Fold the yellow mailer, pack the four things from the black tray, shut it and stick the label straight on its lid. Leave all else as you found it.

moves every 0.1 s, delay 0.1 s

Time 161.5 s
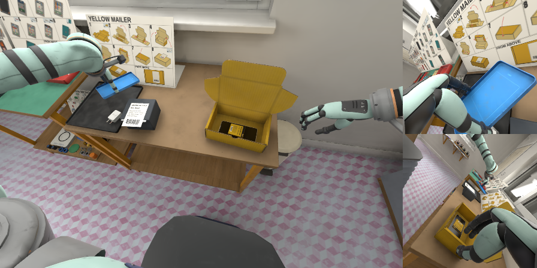C559 R569589306485599507410483539024t512521604i518557605m503558605e631552232 L411597366499600500563501423072t513503605i518418606m503418605e384536287 E514545

L551497482500516499500
L551497482500517499500
L551497482499517499500
L550497482499517500500e513503515
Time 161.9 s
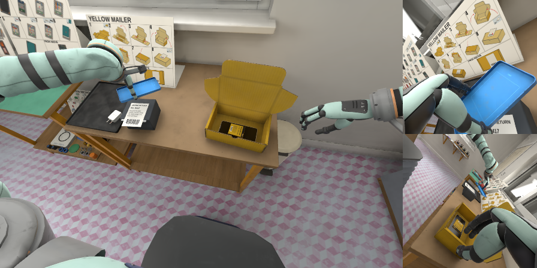C559 R569589306485599507410483539024t512521604i518557605m503558605e631552232 L433596359500600501542501409072t513503605i518418606m503418605e386536289 E514545

L550497481500516500500
L550497481500516499500
L550497482499517499500
L550497483499517499500
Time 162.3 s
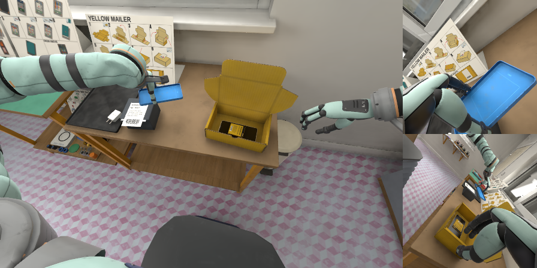C559 R569589306485599507410483539024t512521604i518557605m503558605e631552232 L455595351499600500518500402072t513503605i518418606m503418605e391538295 E514545

L550498483500516499500
L550500484500516500500
L550500485500516500500
L550501485500516499500
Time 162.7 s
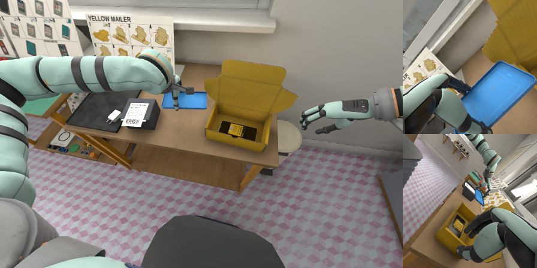C559 R569589306485599507410483539024t512521604i518557605m503558605e631552232 L478595344499600500493500400072t513503605i518418606m503418605e401542304 E514545

L550502485500516499500
L550503486500515499500
L550504486500510499500e542508515
L550506486500504499500
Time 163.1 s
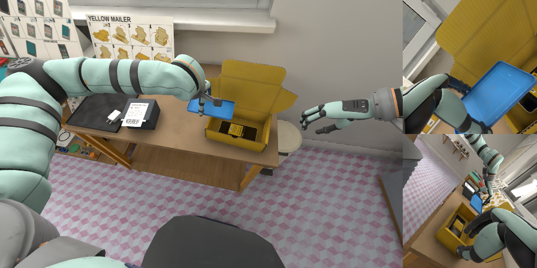C559 R569589306485599507410483539024t512521604i518557605m503558605e631552232 L500597338499600500471500404072t513503605i518418606m503418605e416547312 E514545

L549508487500502499500
L545512488500502500500
L530525492
L514536497
